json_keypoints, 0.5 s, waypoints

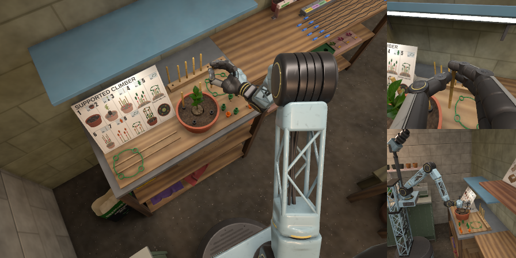R 851 -200 1125, 94 28 -20, 28 -96 1, 4, tips 0 -10 175, 30 1 173, 0 17 179, -30 95 175. Base. Camera 209 182 2051, 40 -16 -90, -44 -90 -3
{"arm": {"points": [737.8, -233.3, 1148.7, 847.2, -188.9, 1124.4, 854.0, -211.7, 1124.7], "thumb": [0.0, -10.2, 174.9], "index": [30.3, 0.7, 173.4], "middle": [0.0, 16.8, 179.2], "ring": [-30.3, 95.3, 175.4]}, "base": [0.0, 0.0, 0.000]}

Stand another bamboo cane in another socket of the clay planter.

{"arm": {"points": [616.4, -165.2, 1157.3, 729.9, -132.4, 1133.6, 733.8, -152.0, 1133.9], "thumb": [0.0, -0.2, 170.9], "index": [30.3, 0.1, 174.0], "middle": [0.0, -2.2, 171.2], "ring": [-30.3, 94.9, 175.5]}, "base": [-0.2, 0.0, 0.000]}
